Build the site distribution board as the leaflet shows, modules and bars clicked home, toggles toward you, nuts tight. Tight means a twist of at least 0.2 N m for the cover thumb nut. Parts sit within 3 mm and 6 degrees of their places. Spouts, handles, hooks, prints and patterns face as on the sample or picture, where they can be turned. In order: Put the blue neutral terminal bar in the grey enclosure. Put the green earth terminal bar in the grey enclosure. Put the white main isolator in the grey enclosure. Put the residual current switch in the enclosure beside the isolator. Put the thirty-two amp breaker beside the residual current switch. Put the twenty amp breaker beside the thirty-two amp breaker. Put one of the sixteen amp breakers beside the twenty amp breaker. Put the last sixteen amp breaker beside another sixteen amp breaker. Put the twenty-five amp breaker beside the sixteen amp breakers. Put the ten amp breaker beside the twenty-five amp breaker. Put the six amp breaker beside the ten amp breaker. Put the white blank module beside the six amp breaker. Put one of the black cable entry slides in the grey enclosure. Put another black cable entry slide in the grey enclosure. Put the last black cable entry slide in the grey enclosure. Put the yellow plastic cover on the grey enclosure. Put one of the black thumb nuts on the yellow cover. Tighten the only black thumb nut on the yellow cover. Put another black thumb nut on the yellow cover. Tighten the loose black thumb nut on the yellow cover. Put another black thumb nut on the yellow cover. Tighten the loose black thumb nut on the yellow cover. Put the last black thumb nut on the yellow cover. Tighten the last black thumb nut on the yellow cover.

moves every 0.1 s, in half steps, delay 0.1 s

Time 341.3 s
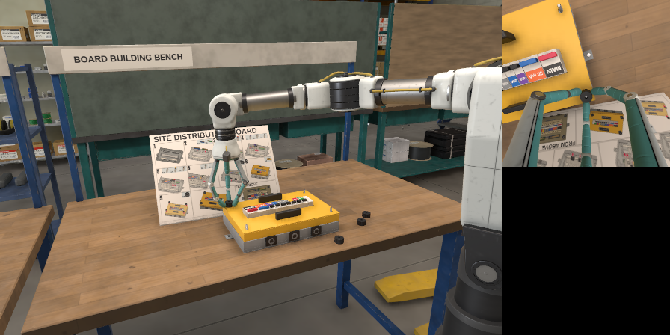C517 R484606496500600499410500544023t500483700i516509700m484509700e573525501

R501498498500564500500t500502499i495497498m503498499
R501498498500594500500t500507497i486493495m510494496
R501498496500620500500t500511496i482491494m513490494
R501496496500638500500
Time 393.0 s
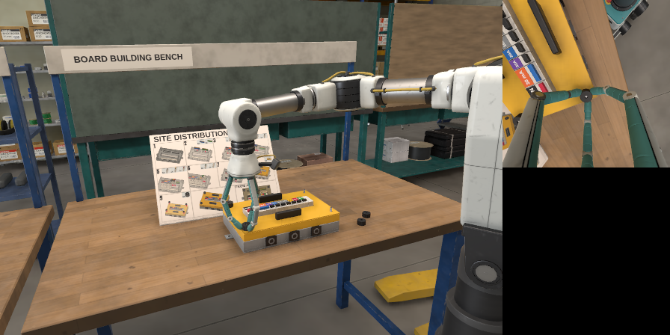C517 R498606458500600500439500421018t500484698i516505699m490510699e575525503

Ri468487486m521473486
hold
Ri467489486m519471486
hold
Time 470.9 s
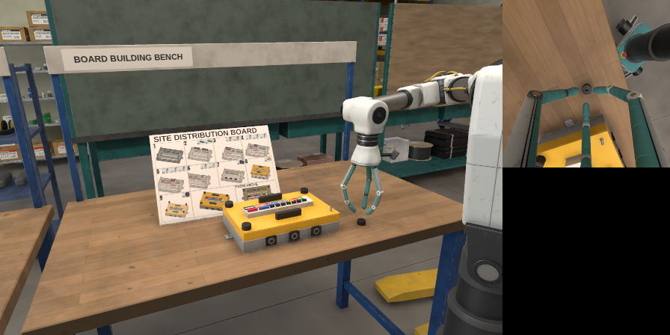C517 R586612490499600500447500415032t500477699i520511699m481511700e663528533

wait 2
R500504497
R500510497
R498524496500500497500
R498534496
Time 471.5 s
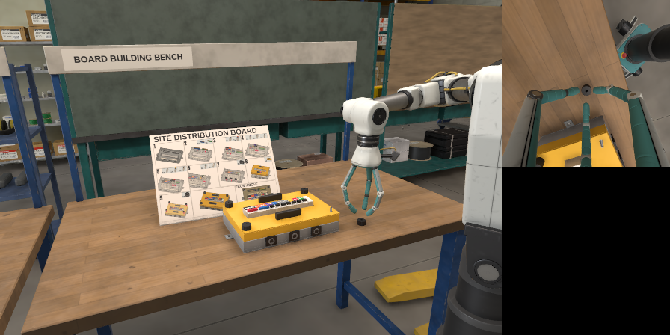C517 R586613490500600500447500415032t500477699i520511699m481511700e662529532

R498542496
R500540497
R500532497e506506499
R500520497
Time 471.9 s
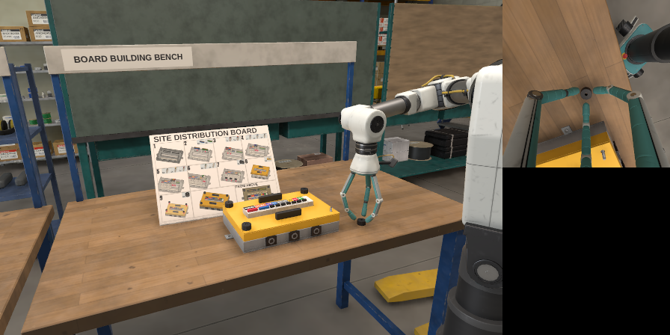C517 R586620490501600500447500415032t500477699i520511699m481511700e661532532

R500510497
hold
hold
hold
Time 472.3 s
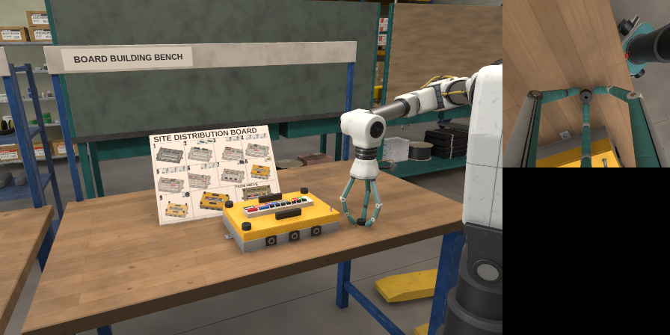C517 R586622490501600500447500415032t500477699i520511699m481511700e660532532

Rt500502500i498499500m503498500
Rt500505500i496498500m505497500
Rm505497500
Rt500505500i496498500m505497499
Rt500505500i496498500m505497499
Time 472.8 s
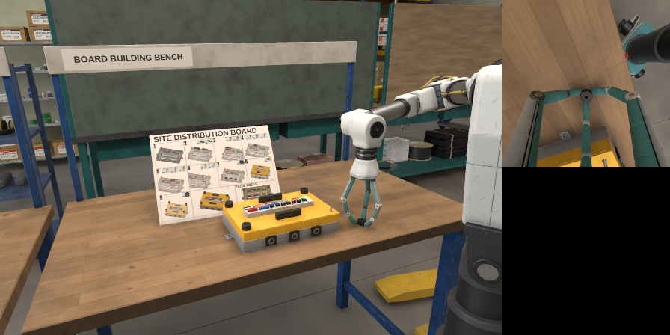C517 R586622490501600500447500415023t500482699i517509699m485508700e661532532

Rt500502499i497499499
Rt500507497i489494496m512494496
Rt500514495i482489493m519489492
Rt500516494i479488491m521488490
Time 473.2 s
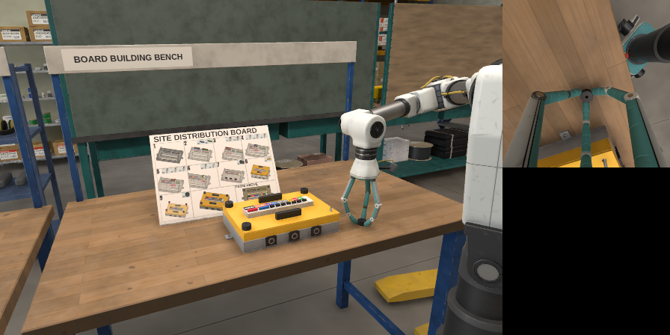C517 R586622490501600500447500415020t500484699i515509699m487507700e661532532

Rt500515495m521489491
Rt500514495
hold
hold
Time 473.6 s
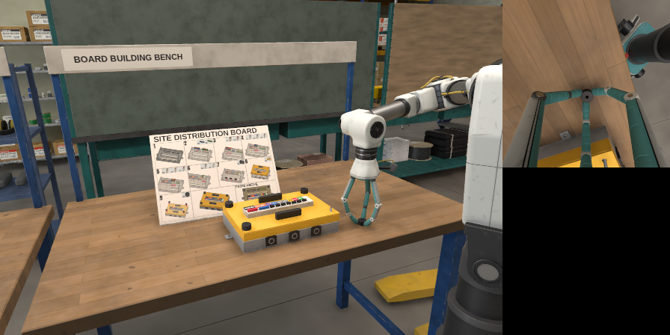C517 R586622490501600500447500415018t500485698i515509699m487507699e661532532

R500488497500496500500
R498476496500490500500
R494462495500476500500
R489452494500456500500
R483448492500432500500
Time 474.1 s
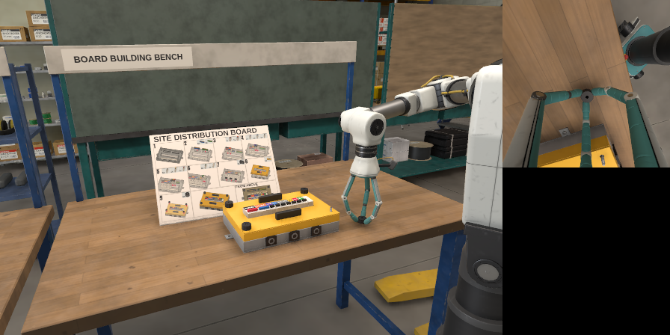C517 R585618490501600500454500411018t500485698i515509699m487507699e660530533

R480448489500410500500
R477454490500394500500e481474505
R476458489500384500500i479487491m521491492
R473460489500380500500
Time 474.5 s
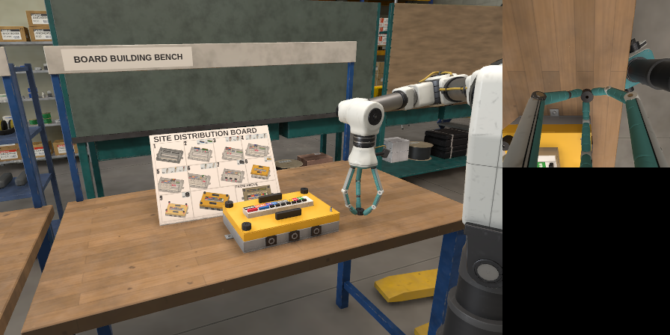C517 R582611489501600500499500400018t500485698i515509699m488507699e656527534

R473460489500378500500
R473460489500378500500
R473460489500378500500
R475462490500378500500e480480502
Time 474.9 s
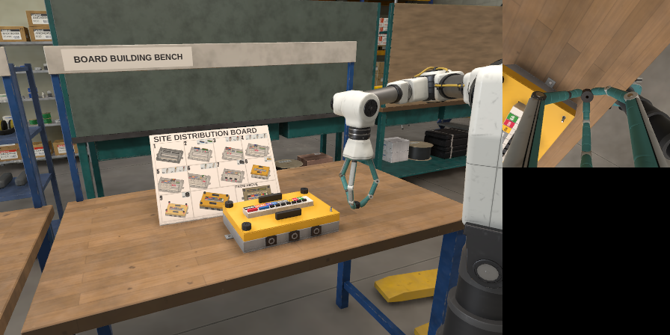C517 R578605487500600500560500420019t500485698i516508699m488507699e651524534

R473462489500378500500e482480503
R473464489500378500500e480482502
R473468489502378501500t500513496i479489491e477484500
R473474489500378500500e479486501
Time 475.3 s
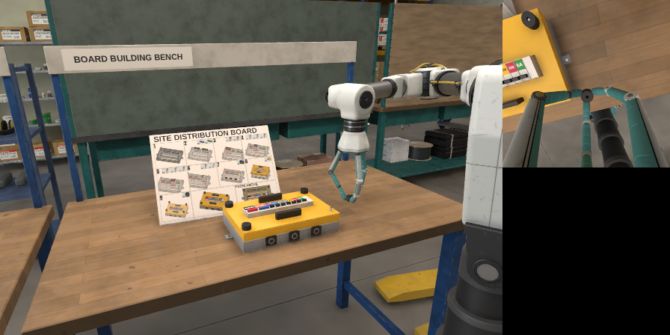C517 R574599486500600500597500474019t500485698i516508699m488507699e647521534

R475480490500378500500
R475488490500378500500
R473492489500378500500
R474496487500378500500
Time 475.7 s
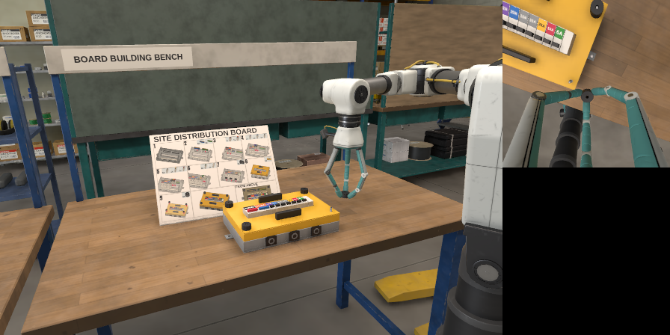C517 R570597485500600500592500538019t500485698i516509699m488507699e642520534

R474498487500378500500e480498499
R473498489499378502500e481496498
R473498489499378502500
R473498489499378502500
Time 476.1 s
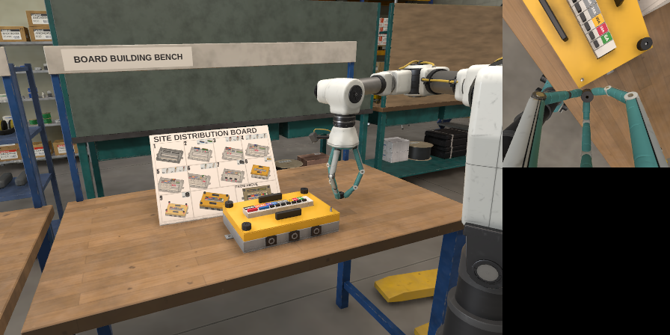C517 R566597483500600500550500587019t500485698i516509699m488507699e637520534

R475502490502382501500
R477508490502394501500
R482514491502410501500
R488518493500436500500i478489491
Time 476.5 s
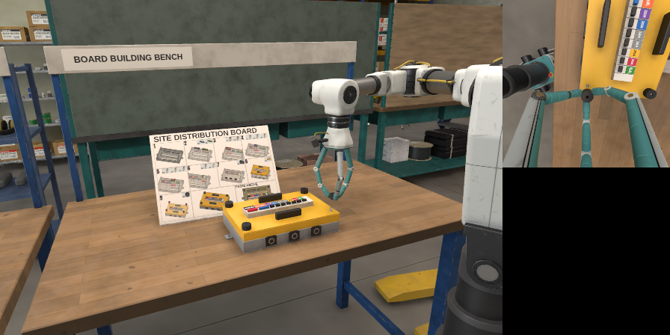C517 R562597482499600500490500600019t500485698i516509699m488507699e634521534

R491518495500460500500
R495514496500478500500
hold
hold
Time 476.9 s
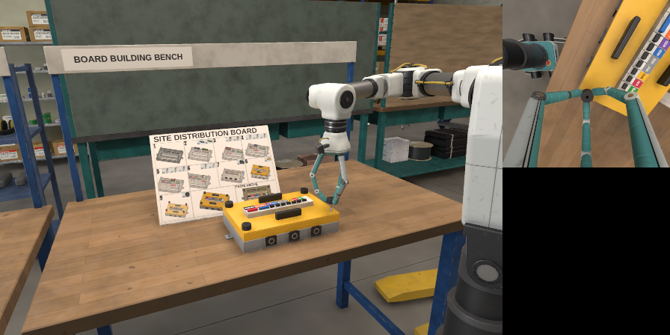C517 R560600482500600499467500595019t500485698i515509699m488508699e632522533

hold
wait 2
R501500496
R501502496
R502506497
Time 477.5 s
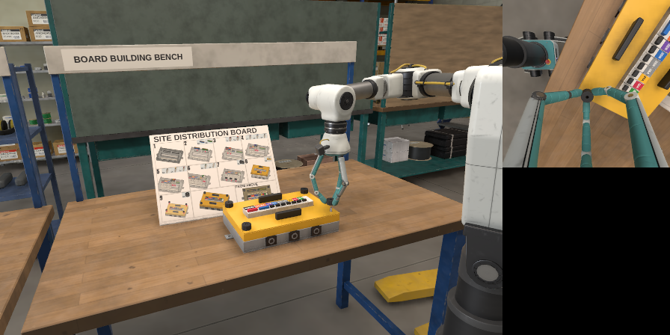C517 R560601482499600499467500594019t500485698i515509699m488508699e632522533

R502508497
R502510497
R500510497
R500512497
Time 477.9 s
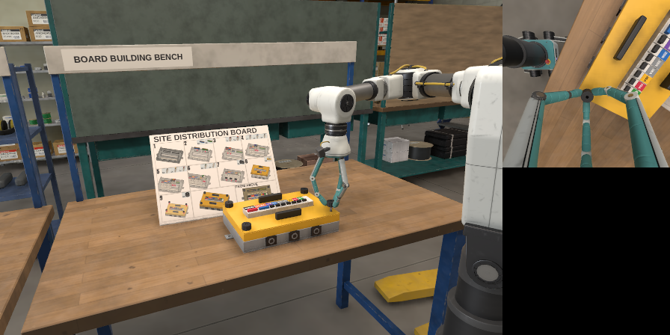C517 R561602482499600499467500594019t500485698i515509699m488508699e633523533

R500512497t501512496
R500512497
R497510498501500498500
R497510498e500500500
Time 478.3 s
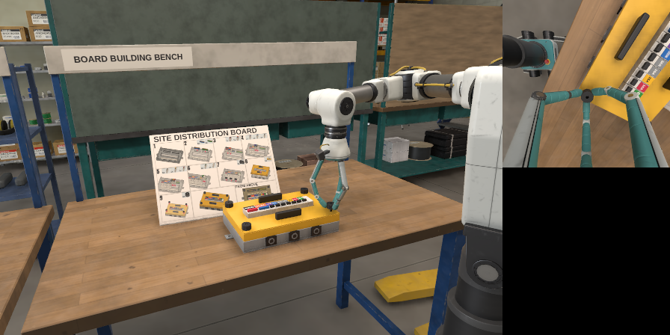C517 R561604482500600500467500594019t500485698i515509699m488508699e632524533

R497508498e500498500
R497504498t501512497i477487490
hold
hold
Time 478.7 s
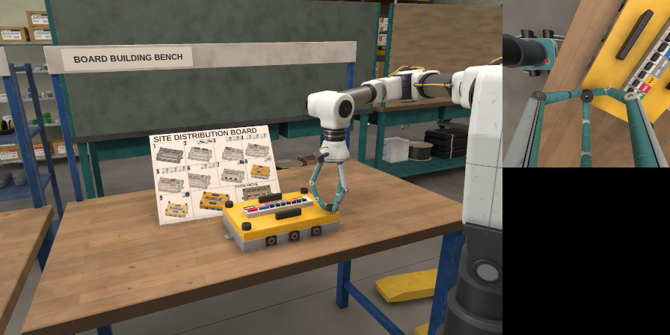C517 R560606482500600500467500594019t500485699i514509699m487507699e631524533

hold
R497496498500528500500
R497496498500558500500t501513496m522492491
R497496498500598500500
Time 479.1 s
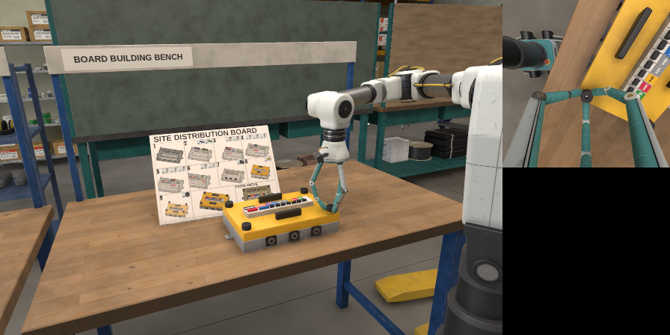C517 R560606482501600500477500597019t500484699i515509699m487507699e631524533

R497494498502624501500
R497494498502642501500e507502501
R497494498502650501500
R498494499502654501500
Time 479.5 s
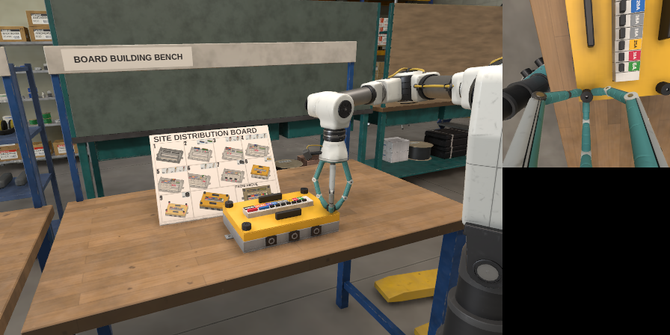C517 R560606482500600500544500590019t500484699i515509699m487507699e631525533

R498496499500656500500
R498494499500656500500t501512496i479488491
R498494499500656500500e512508502
R500494500500656500500
